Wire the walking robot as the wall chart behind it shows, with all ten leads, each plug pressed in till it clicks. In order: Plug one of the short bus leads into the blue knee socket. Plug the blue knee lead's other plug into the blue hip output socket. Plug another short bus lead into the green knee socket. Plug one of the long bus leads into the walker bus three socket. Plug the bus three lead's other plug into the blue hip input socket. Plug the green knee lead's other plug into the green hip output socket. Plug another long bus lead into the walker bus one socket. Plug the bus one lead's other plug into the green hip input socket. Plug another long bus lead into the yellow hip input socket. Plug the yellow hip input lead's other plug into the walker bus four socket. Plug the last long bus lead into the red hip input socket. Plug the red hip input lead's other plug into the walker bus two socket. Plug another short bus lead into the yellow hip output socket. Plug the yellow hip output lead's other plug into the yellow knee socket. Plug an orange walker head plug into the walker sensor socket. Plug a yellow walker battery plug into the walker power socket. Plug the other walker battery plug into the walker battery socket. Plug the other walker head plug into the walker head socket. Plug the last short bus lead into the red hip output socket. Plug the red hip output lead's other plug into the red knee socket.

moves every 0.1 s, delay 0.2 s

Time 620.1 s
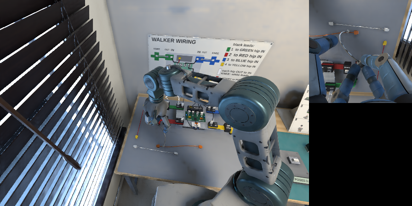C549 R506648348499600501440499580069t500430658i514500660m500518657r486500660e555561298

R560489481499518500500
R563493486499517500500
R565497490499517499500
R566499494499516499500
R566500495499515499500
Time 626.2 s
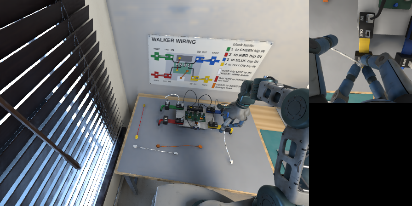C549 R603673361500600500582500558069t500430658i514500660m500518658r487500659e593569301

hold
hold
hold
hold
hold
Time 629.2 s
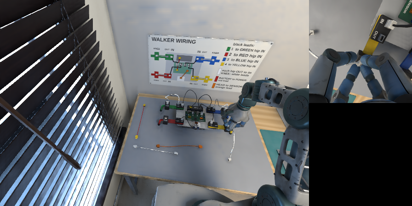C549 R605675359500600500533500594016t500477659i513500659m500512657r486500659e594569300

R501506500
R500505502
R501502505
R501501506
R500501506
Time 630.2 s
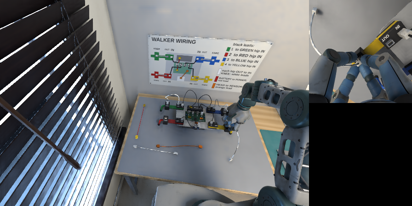C549 R606677362500600500515500599011t500480658i514500659m500510656r486500659e595572303

Rm500509504
Rt500502500m500506503
hold
Rt500500499i497500498m500491498r503500498
hold
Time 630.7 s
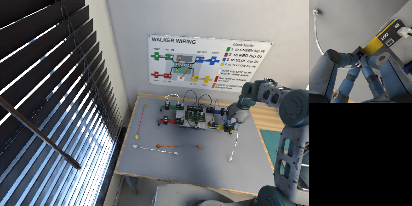C549 R607677362500600500515500599017t500482658i514500659m500518659r487500659e595572304

Rm500491498
Rt500499500m500493499
Rm500494500
Ri497500499m500493500
Rm500493499
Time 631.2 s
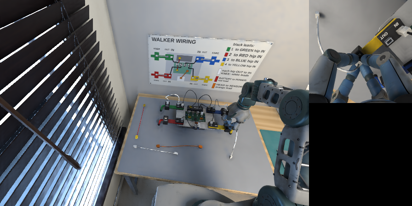C549 R607677363500600500515500599009t500481657i515500659m500510658r486500659e595572303

Rt500505498i488500494m500489494r512500494
Rt500514493i474500485m500477483r525500485
R499501498t500521488i464500475m500466473r536500475
R499496497t500520488i463500473m500465472r537500473
R499491497m500465472
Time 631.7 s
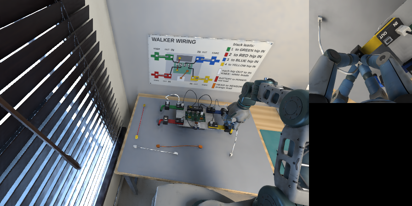C549 R607677363500600501515499599003t500485655i513500658m500507658r487500658e595572303

R500487497
R500489500
hold
hold
hold
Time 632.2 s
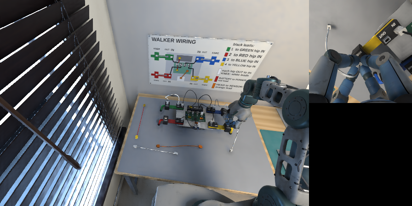C549 R606673362500600500515500599002t500485655i513500658m500507658r487500658e594570301

hold
Rt500517491i506500500m500469476r494500500
hold
Ri506500500r494500500
Ri506500500r494500500
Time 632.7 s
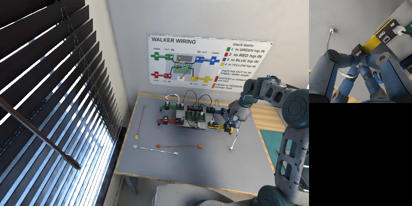C549 R606673362500600500515500599002t500485655i516500658m500507658r484500658e594570302

Ri506500500r494500500
Ri506500500r494500500
Ri506500500r493500500
hold
hold
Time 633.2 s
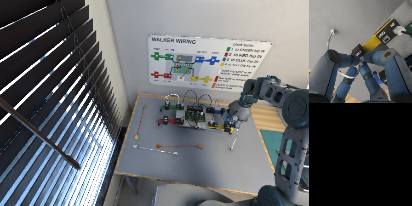C549 R606673362500600500515500599002t500485655i524500658m500506658r476500658e594570302

hold
R494498493i509500501r498500500
R487495486i509500501
R480494482i509500501
R474495483i510500500
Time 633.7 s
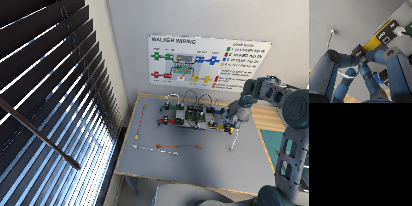C549 R605672360500600500515500599002t500485655i531500659m500506658r472500658e593569299

R470497491i510500500
R469498503
R478500519
R489500530
R497497528
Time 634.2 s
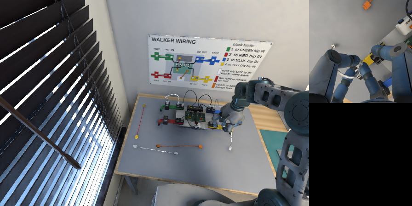C549 R590670359500600500515500599002t500485655i544500659m500506658r471500658e587566298

R500493519
R501493509
hold
hold
hold
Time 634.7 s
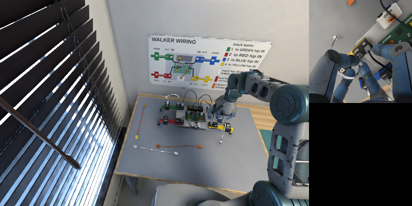C549 R589668367500600500515500599002t500485655i545500659m500506658r471500658e586568304

hold
R501507500
R501514500
R501515501
R500511501e501507501
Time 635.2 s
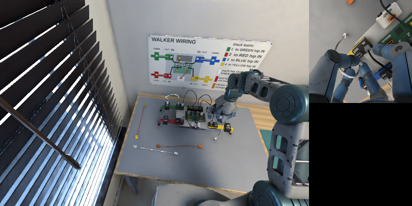C549 R589671367500600500515500599002t500485655i545500659m500506658r471500658e586569305

R499508500
R500506499
R500506500
R500507499
R500507499
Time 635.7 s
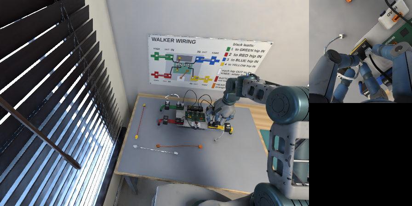C549 R589675368500600500515500599002t500485655i545500659m500507658r471500658e587571306

R500508499
hold
R500506499
hold
hold
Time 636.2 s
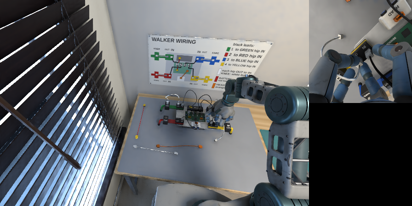C549 R589677368500600500515500599002t500485655i545500659m500506658r471500658e587572307

R500502499
R500501499
hold
R500501499
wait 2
Rt500489499m500506500
Rt500492497
Rt500492497
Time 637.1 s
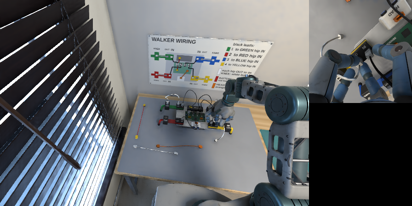C549 R589677368500600500515500599004t500484655i545500659m500507658r471500658e587572307

Rt500496500m500506500
Rt500499503i501500499m500506500r499500500
Rt500500505i502500499m500506500
Rm500505500
Rt500500502m500504500
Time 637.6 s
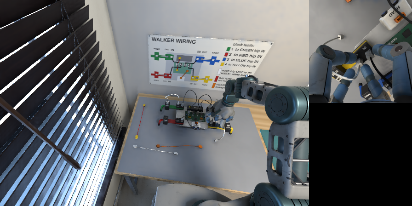C549 R589677367500600500515500599020t500476654i545500659m500515658r470500658e587572307

Ri501500499r500500499
hold
hold
hold
R500489500
R500478500
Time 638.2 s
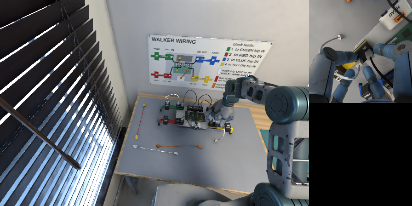C549 R589677367500600500515500599025t500476657i547500658m500520658r470500657e587572307

R500470500
R500467500
R500465498
R499467492
R498477478
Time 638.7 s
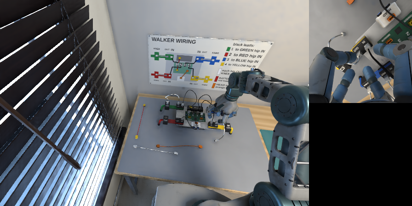C549 R589661367500600501515499599025t500476657i547500658m500520658r470500657e586566301

R498488465
R498494458
R498497458
R498499465
R498499473
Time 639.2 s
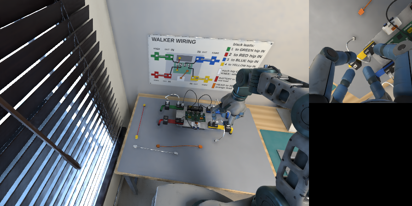C549 R588654352500600501515499599025t500476657i547500658m500520658r470500657e586558284

R499499486
R500500495
hold
hold
Rt500504500i491500500m500498500r507500501
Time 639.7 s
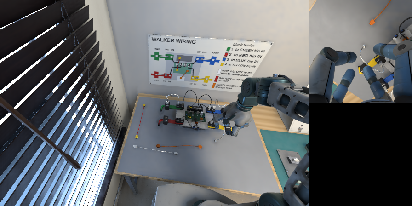C549 R588654342500600500515500599025t500476657i547500658m500520658r470500657e586557277

Ri494500502
Ri494500502r507500500
Ri494500502
Ri492500500
Ri491500500
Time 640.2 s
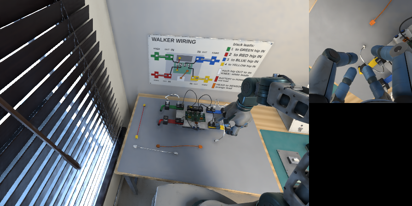C549 R588654342500600500515500599019t500480657i540500659m500518658r477500658e586557278

Ri490500499
Ri490500499
Ri490500498
hold
hold
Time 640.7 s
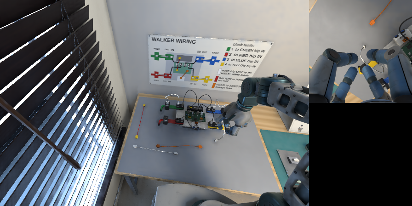C549 R588654342500600500515500599019t500480657i526500658m500518658r478500658e586557278

R501501499503508501500
R502502498506517502500
R503503495507527503500
R503505494507535505500
R504506494507540507500
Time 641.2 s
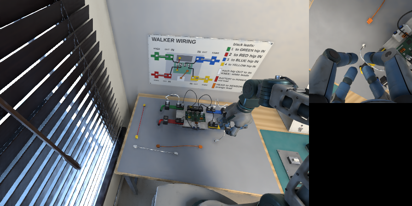C549 R588655342499600506532495595019t500480657i522500657m500518658r478500658e587556274

R505505494506542508500e504501482
R504505494506542509500
R504506493506542510500
R504506494506542511500
R505506494505542513500
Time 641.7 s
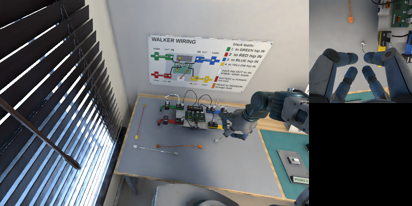C549 R590658339495598520588495546019t500480657i522500657m500518658r478500658e588555265

R504506494505541514500
R505506494505541515500
R504506494504541516500
R505506494503540517500
R504506495501538516500
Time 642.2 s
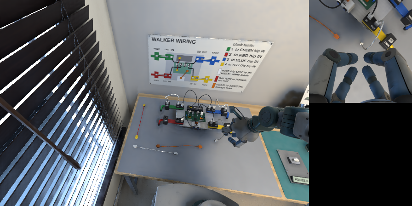C549 R593661336492594534594518472019t500480657i522500657m500518658r478500658e589555259

R504507496499535515500
R502514500498527512500
R501521505499518508500e506508517
R499526509499509503500e505511523
R498528511
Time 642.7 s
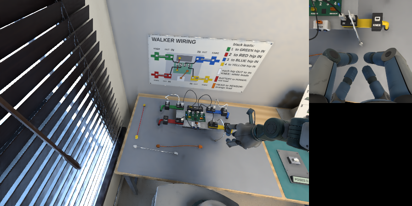C549 R594668336490591539551538423019t500480657i522500657m500518658r478500658e591556261

R497529513
R499530513
R498529511
R498529511
R498527512
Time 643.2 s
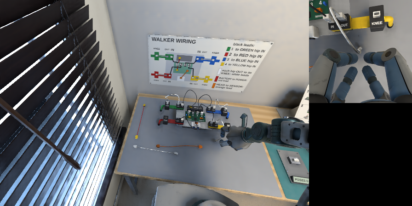C549 R593684342491592539549538422019t500480657i522500657m500518658r478500658e593563278

R499524510
R499514506
hold
hold
hold
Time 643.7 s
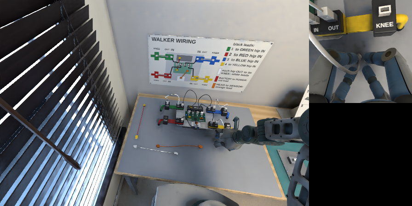C549 R593693346491592539550538422019t500480657i522500657m500518658r478500658e595569288

R497506502
R495510505
R496512506
R498510505e500510506
R499509503
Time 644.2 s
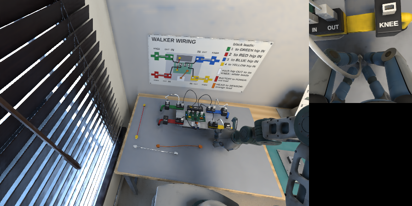C549 R591697348491592539550538422019t500480657i522500657m500518658r478500658e594572292

R500507502
R500504502
hold
Rm500503501
Rm500504502
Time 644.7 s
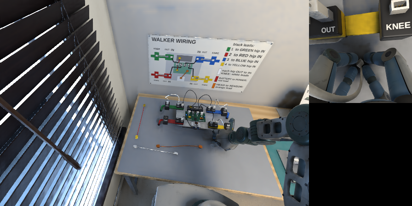C549 R591700349491592539550538422018t500480657i522500657m500517657r478500658e594574293

Ri494500500m500505502r506500500
Rm500506503
Ri494500500r506500500
Ri494500500m500506503r506500500
Ri494500500m500506503r506500500
Ri494500500r506500500
Rm500507503r506500499
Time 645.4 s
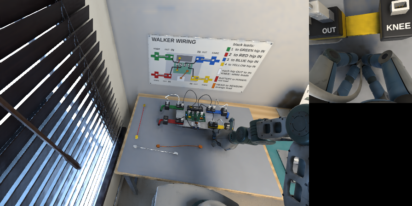C549 R591699349491592539550538422018t500480657i515500658m500517657r485500658e594574293

Ri494500499r506500499
Ri493500499r507500499
Ri492500498r509500498
Ri489500495r512500495
Ri486500493r513500493
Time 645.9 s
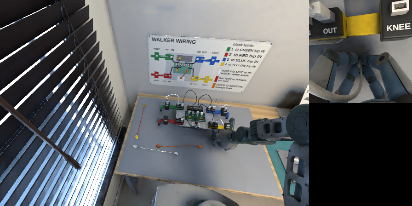C549 R591699349491591539550538422019t500480657i514500661m500518658r486500660e594574293

hold
Rt500504500i494500497m500494499r506500497
R500502500
R500501500t500505500m500494499
R500500500t500505500m500495500
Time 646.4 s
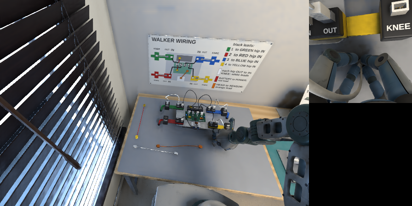C549 R591699349491592539550538422013t500483657i514500660m500515658r486500660e594574293

Rt500505500m500495500
Rt500505500m500501500
Rt500504498i486500494m500493496r513500494
Rt500512492i473500484m500479487r527500484
Rt500519486i462500473m500468477r538500473
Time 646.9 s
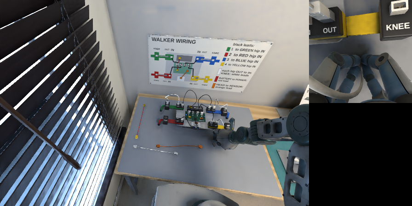C549 R591699349491592539550538422006t500488658i515500660m500513658r486500660e594574293

Rt500521485i460500469m500467475r540500469
Ri460500470r540500470
Rt500519489i480500488r519500488
Ri506500500r494500500
hold
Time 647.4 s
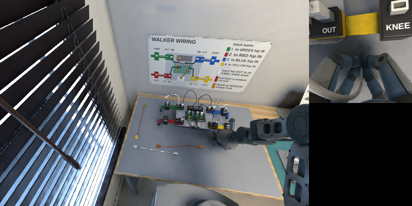C549 R591699349491592539550538422002t500489656i513500660m500510657r488500659e594574293

Ri506500500r494500500
Ri506500500m500468476r494500500
Ri507500500r493500500
Ri508500501r491500501
hold
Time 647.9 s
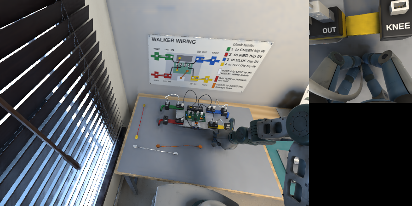C549 R591699349491592539550538422002t500489656i521500659m500510657r480500659e594574293

hold
hold
R501490496500498500500r498500501
R503479493500495498500i501500500r498500502
R505469489498493497500r499500501
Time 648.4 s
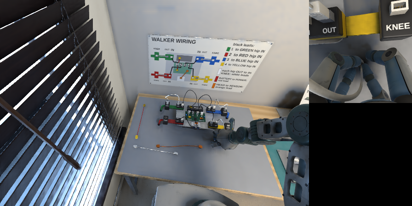C549 R591699348491592539550538422002t500489656i527500660m500510657r473500660e594573292

R505464489496491496500r501500500
R506464491494488494500
R507468494492483492500
R508476499491477491500
R508485505492473490500
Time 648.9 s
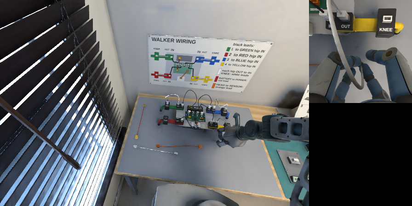C549 R594680343493595530569527432002t500489656i528500660m500510657r472500661e592562279

R509490508492471490500
R508491508492469492500
R509491508491469493500
R509492508491469494500
R509492508491469495500
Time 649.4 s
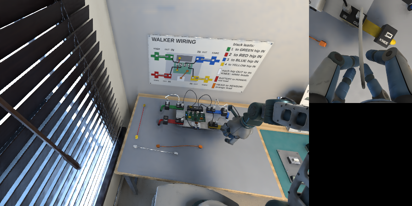C549 R599674345496599515595508471002t500489656i528500660m500510657r472500661e592562283

R509492508492469496500e501508515
R508493509494469497500
R506494509497469498500
R504496512499469499500
R504498514500470500500
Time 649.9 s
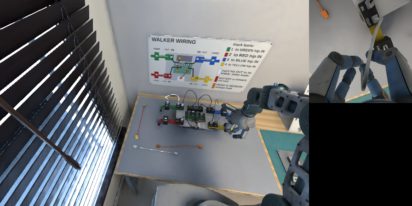C549 R603670349500600500596500528002t500489656i528500660m500510657r472500661e593565291

R504499515500470500500
R503499515500469500500
R502499515500469499500
R502499515500470499500
R502499514500470500500
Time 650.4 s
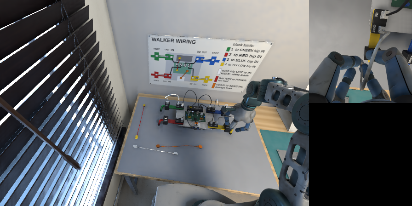C549 R605669356500600500566500575002t500489656i528500660m500510657r472500661e593567297

R503499514500470500500e502509508
R502500512500475500500
R501502509500482500500
R501502505501490500500
hold
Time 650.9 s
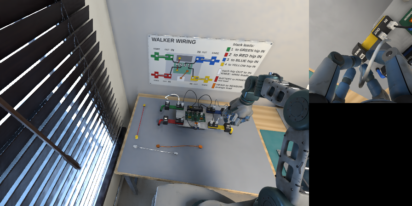C549 R606669363500600499521501598002t500489656i528500660m500510656r472500661e594571302

R500499499
hold
hold
hold
R500507500499500500500
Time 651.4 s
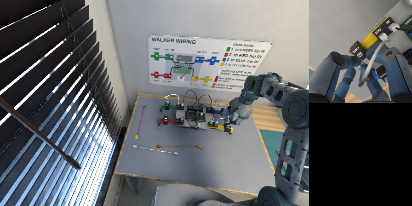C549 R607669364500600500515500599002t500489656i528500660m500510656r472500661e594571301

R500513500
R500514500
R500511499
R500508499
R500507500
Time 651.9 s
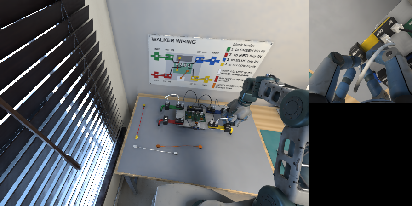C549 R607675364500600499515501599002t500489656i528500660m500510656r472500661e594573304

R500507500
R500509500
R499511500
R499512499
R499512499
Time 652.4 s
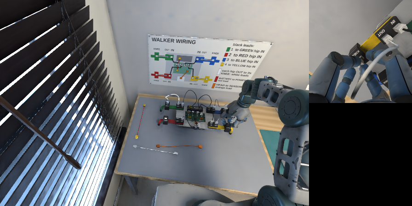C549 R607676365500600500515500599002t500489656i528500660m500510656r472500661e595573305

R499513499
hold
hold
hold
R500507499
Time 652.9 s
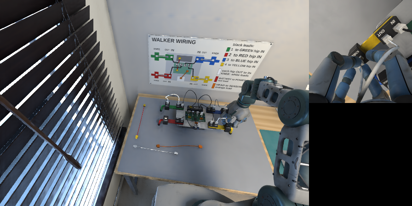C549 R607676365500600500515500599002t500490655i528500660m500511657r472500661e595573305

R500502499
R500501499
R500501500
hold
R499504500
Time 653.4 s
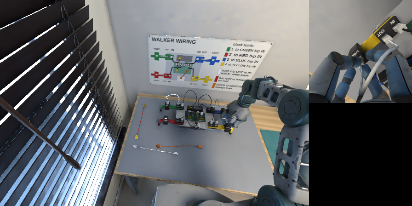C549 R607675364500600500515500599002t500490655i528500660m500511657r472500661e595573304

R500506500
R500508500
R501510500
R501511499
R502511499
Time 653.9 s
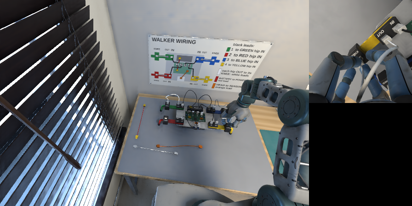C549 R607676365500600500515500599002t500490655i528500660m500511657r472500661e595573305

hold
hold
R503510499
hold
hold
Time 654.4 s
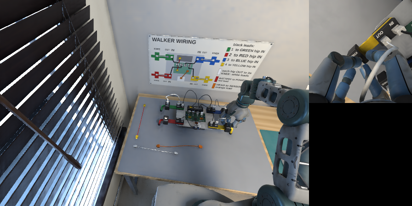C549 R606676365500600500515500599002t500490655i528500660m500511657r472500661e595573305

R504511499
R504513499
hold
R503507500
R503508500
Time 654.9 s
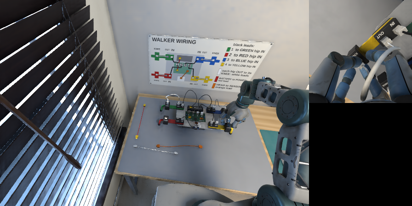C549 R606678365500600499514501599002t500489655i528500660m500510656r472500661e595574306

hold
hold
R503509500
R503510500
hold
R503511500
